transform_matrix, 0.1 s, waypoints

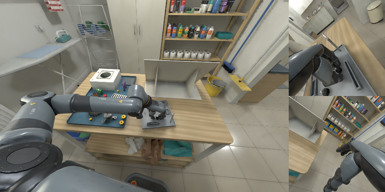R 380 -419 372, 1 0 -100, 100 0 1, 96, tips 17 -13 122, 29 106 123, 6 107 125, -18 107 121. L 445 25 25, 4 -3 -100, -37 93 -4, 22, tips 17 -26 123, 25 -65 124, 6 -64 125, -14 -43 56. Base. Head 15 45. Camera 129 20 512, 68 18 -71, 25 -97 0
right matrix: -0.005 1.000 0.009 0.380 1.000 0.005 0.000 -0.419 0.000 0.009 -1.000 0.372; gripper: 0.096; thumb: 0.017 -0.013 0.122; index: 0.029 0.106 0.123; middle: 0.006 0.107 0.125; ring: -0.018 0.107 0.121
left matrix: -0.929 -0.368 0.043 0.445 -0.370 0.929 -0.027 0.025 -0.030 -0.040 -0.999 0.025; gripper: 0.022; thumb: 0.017 -0.026 0.123; index: 0.025 -0.065 0.124; middle: 0.006 -0.064 0.125; ring: -0.014 -0.043 0.056
base: 0.000 0.000 0.000
head: 0.254 0.790

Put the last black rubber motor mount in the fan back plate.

right matrix: -0.005 1.000 0.009 0.380 1.000 0.005 0.000 -0.419 0.000 0.009 -1.000 0.371; index: 0.029 0.106 0.124
left matrix: -0.929 -0.369 0.035 0.445 -0.369 0.929 -0.023 0.025 -0.025 -0.034 -0.999 0.039; gripper: 0.024; thumb: 0.017 -0.025 0.123; index: 0.025 -0.066 0.124; middle: 0.006 -0.066 0.125; ring: -0.014 -0.043 0.058
base: 0.000 0.000 0.001
